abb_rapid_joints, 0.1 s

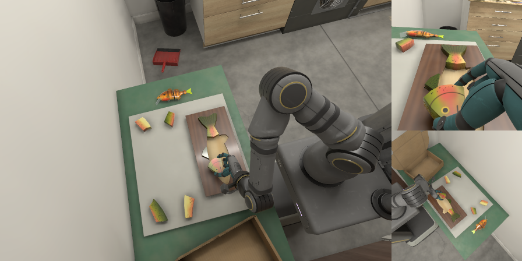R joints 46 53 55 138 74 -91 36, 383 -99 69, 57 -28 -77, -43 -90 2, 34, tips 13 8 105, 13 71 106, 6 38 53. Torso joints 574. Base. Camera 455 74 838, -3 -39 -92, -97 24 -7
MoveAbsJ [46.3,53.3,54.8,137.6,73.8,-90.5,35.6], vmax, fine, tool0;
g_MoveTo 33.9;
Set_thumb [12.6,7.7,104.7];
Set_index [12.7,70.8,105.5];
Set_middle [5.6,37.5,52.6];
Set_torso [573.9];
Set_base [0.0,0.0,0.0];

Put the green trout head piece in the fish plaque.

MoveAbsJ [39.7,59.9,55.7,131.0,85.9,-97.3,44.9], vmax, fine, tool0;
g_MoveTo 19.0;
Set_thumb [12.8,21.3,103.6];
Set_index [13.5,57.6,104.6];
Set_middle [5.6,37.0,53.3];
Set_base [0.2,0.1,0.0];
